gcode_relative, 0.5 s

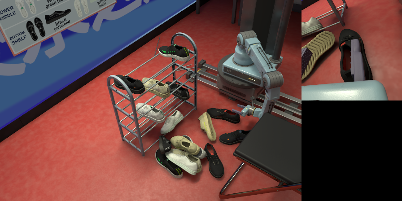R 302 117 130, 3 -100 -7, -98 -2 -19, 72. Base. Camera 1731 731 1593, -50 -54 -67, -66 74 -10

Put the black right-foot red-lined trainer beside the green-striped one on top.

G91 G1 X-7.0 Y9.7 Z-21.7 A3.6 B9.4 C7.1 S72.0
